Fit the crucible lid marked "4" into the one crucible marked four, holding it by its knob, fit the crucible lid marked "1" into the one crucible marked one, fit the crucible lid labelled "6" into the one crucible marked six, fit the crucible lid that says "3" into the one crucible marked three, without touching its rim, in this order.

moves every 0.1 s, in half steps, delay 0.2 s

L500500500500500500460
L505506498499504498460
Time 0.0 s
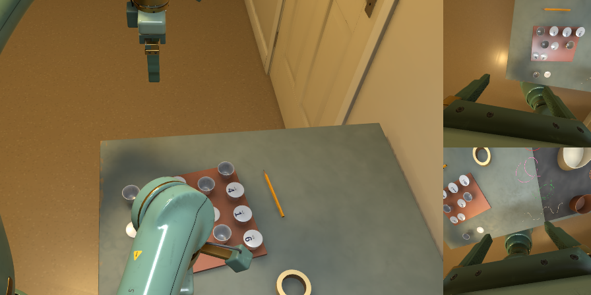C552 R496671316501600501510501401110e474624247 L477660429501600500511500401110e417631460

L516516491498512495460
R497498499 L530530484494520492460
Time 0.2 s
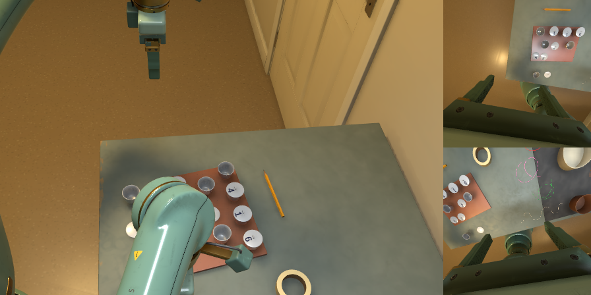C552 R496671316501600501510501401110e474624247 L477660429501600500510500401078e417631460

L544544481493528490468
L549550478493532488500
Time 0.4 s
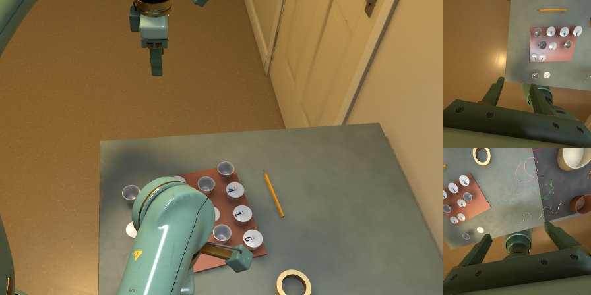C552 R496671316501600501510501401110e474624247 L479663428503600498504498400039e418632460

L551552477492534486500
L551552477492534486500
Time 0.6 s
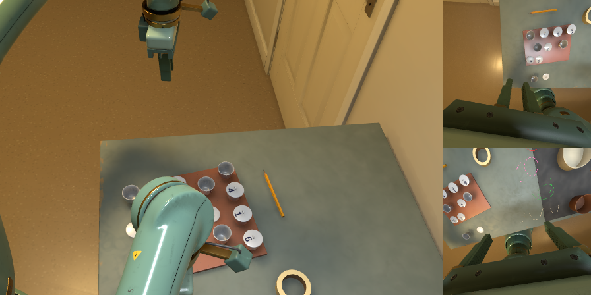C552 R496671316501600501510501401110e474624247 L485668426506600495493496400022e420635460

L550550476492534486500
L550550476491534484500
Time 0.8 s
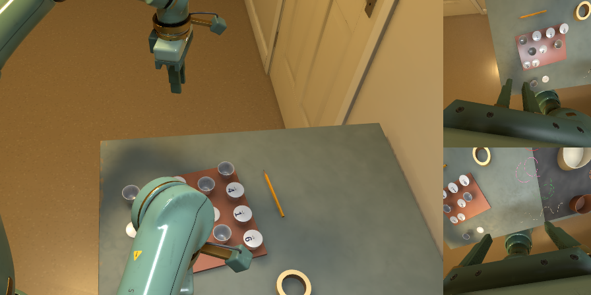C552 R496671316501600501510501401110e474624247 L491674424510599491480493402022e423639460

L550550476491534484500
L549550476492534486500
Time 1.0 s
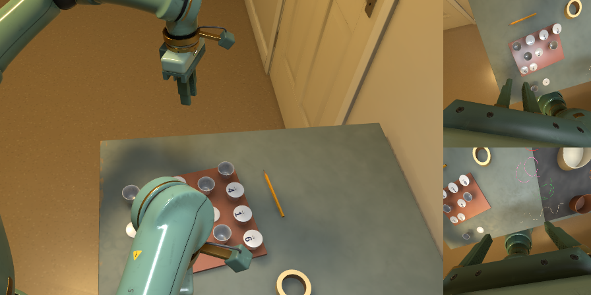C552 R496671316501600501510501401110e474624247 L496679421513598487467492406022e426643459

L549552476492534486500
L548552475492532486500
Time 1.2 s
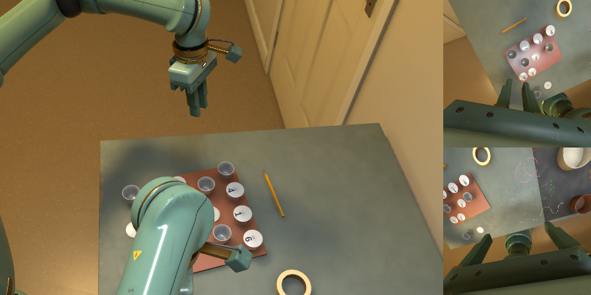C552 R496671316501600501510501401110e474624247 L502685418516597481454491412022e429647458

L545552474492532486500
L543552473491534484500
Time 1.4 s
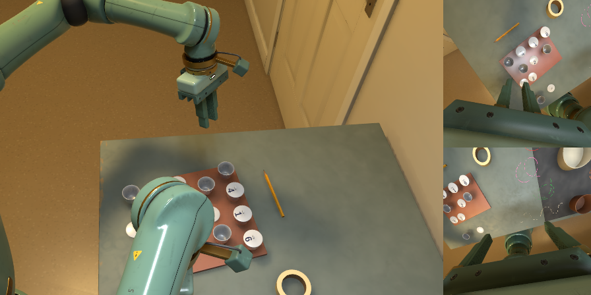C552 R496671316501600501510501401110e474624247 L507691416518596476443490419022e432651457

L540554472491534484500
L536558469492532486500
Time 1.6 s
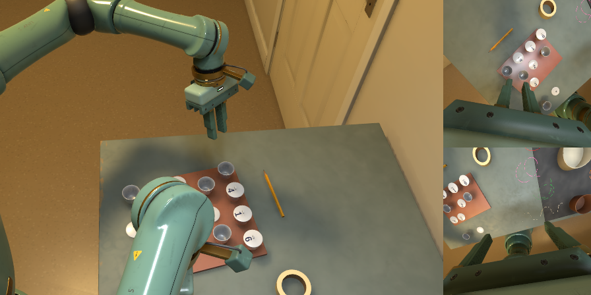C552 R496671316501600501510501401110e474624247 L513697413519594471432491427022e435655455

L534558468494532485500
L529558466494534485500
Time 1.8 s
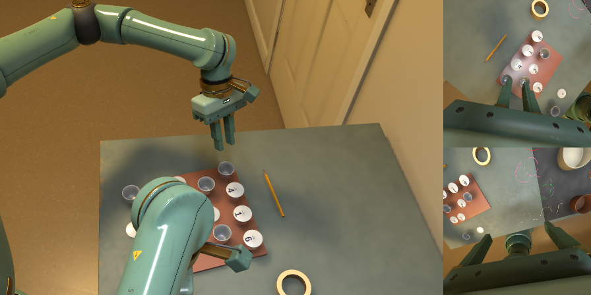C552 R496671316501600501510501401110e474624247 L517703410520592465423492437022e438659453

L521558464492532486500
L515550469493526488500
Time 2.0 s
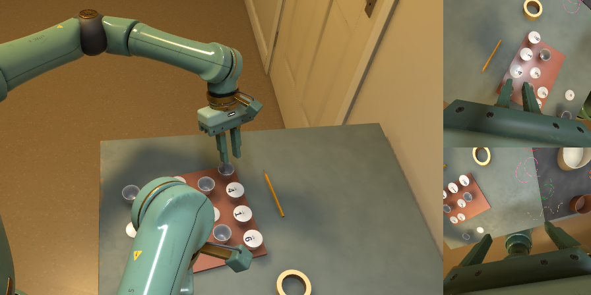C552 R496671316501600501510501401110e474624247 L521710406519590461415495447022e441664450

L508536479496520491500
L503520488498512495500
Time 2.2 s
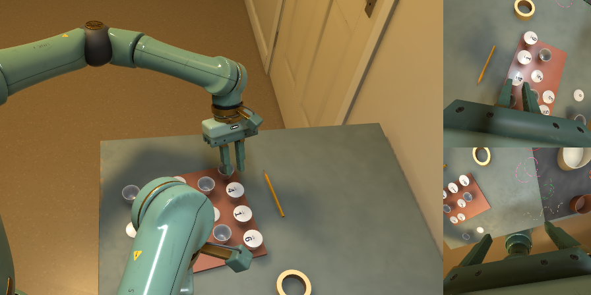C552 R496671316501600501510501401110e474624247 L523716403518588456409497458022e443669447

L501506493
hold
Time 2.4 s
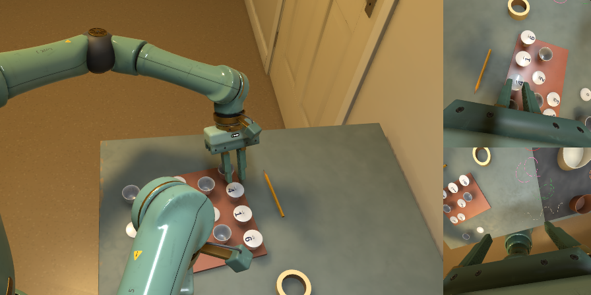C552 R496671316501600501510501401110e474624247 L524720401518587453407500464022e444672445

hold
hold
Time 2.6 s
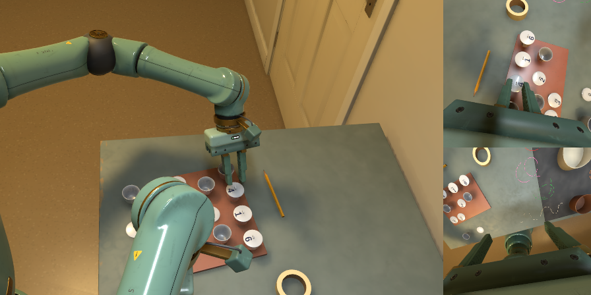C552 R496671316501600501510501401110e474624247 L524720400518586453406500465022e445673445

hold
L498498501
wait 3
L500506496
L500514491
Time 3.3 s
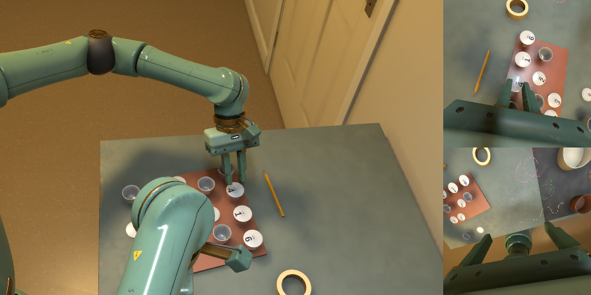C552 R496671316501600501510501401110e474624247 L524720400518586453406500465022e444672445

L500518491
L502514495
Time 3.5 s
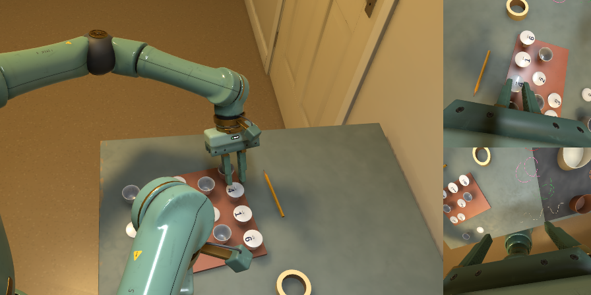C552 R496671316501600501510501401110e474624247 L524720400518586453406500465022e445673444

L500510496
L500506496
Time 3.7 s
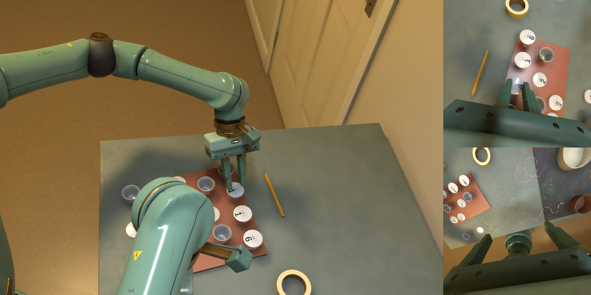C552 R496671316501600501510501401110e474624247 L524723399518586453407500465022e445674444

hold
hold
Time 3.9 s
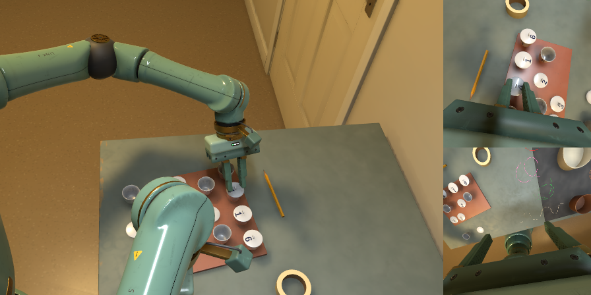C552 R496671316501600501510501401110e474624247 L525724398518586453406500465022e445674443

L498498501500500500478
hold
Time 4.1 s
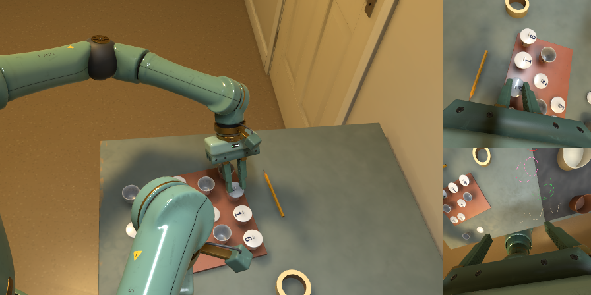C552 R496671316501600501510501401110e474624247 L525724398518586453406500465022e445675443

hold
hold
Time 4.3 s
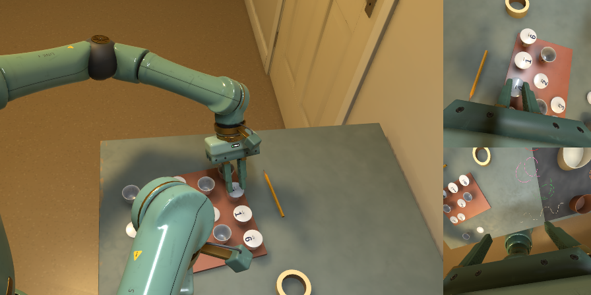C552 R496671316501600501510501401110e474624247 L525724398518586453406500465008e445675443

hold
hold
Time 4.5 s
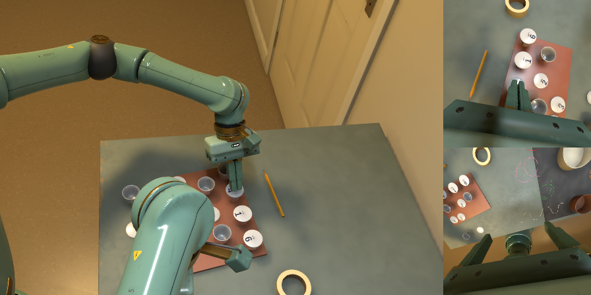C552 R496671316501600501510501401110e474624247 L525724398518586453406500465002e445675443

L500490500e502488504
L499480503
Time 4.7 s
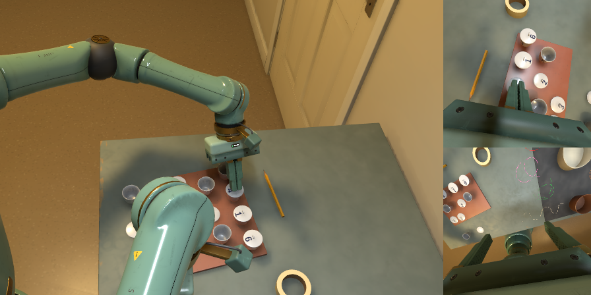C552 R496671316501600501510501401110e474624247 L525724398518586453406500465002e445675443

L493472518
L484472538
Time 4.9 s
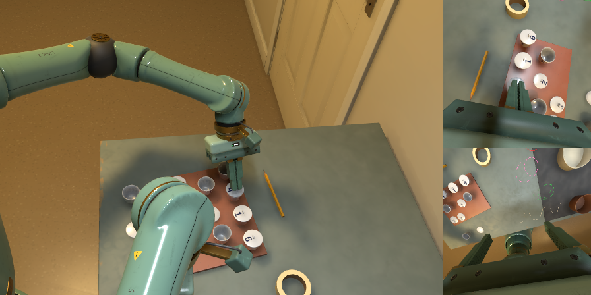C552 R496671316501600501510501401110e474624247 L525723398518586453407500464002e445674443

L478482555500500500500
L478496564
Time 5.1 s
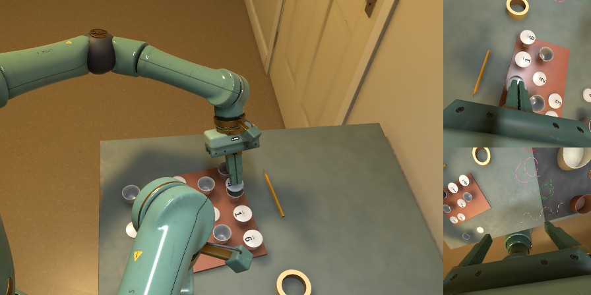C552 R496671316501600501510501401110e474624247 L524720401518586453407500464002e445672445

L482506549
L488512527
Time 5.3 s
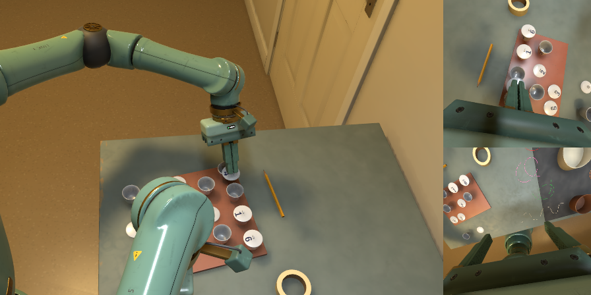C552 R496671316501600501510501401110e474624247 L521718408518586453407500464002e442671448

L496508511
hold
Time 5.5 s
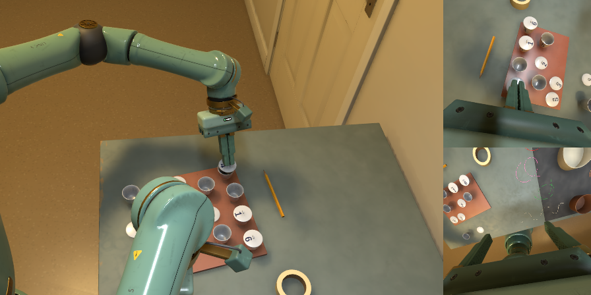C552 R496671316501600501510501401110e474624247 L519720413518586453406500465002e439671450

hold
hold
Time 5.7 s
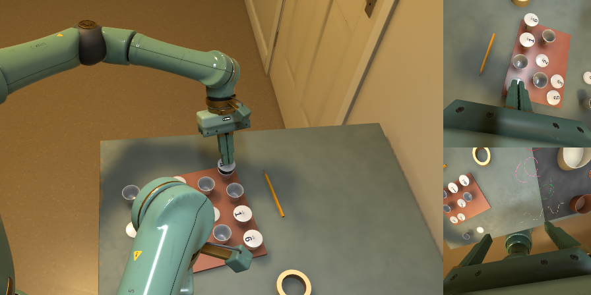C552 R496671316501600501510501401110e474624247 L519720413518586453407500464002e438671450

L497506499
L499514498
L500514500
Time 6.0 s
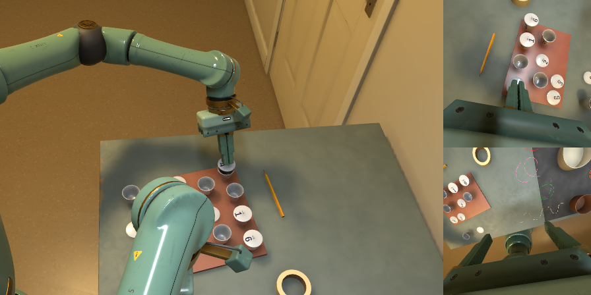C552 R496671316501600501510501401110e474624247 L519720413518587453407500464002e438671450

L498512501
L498508501
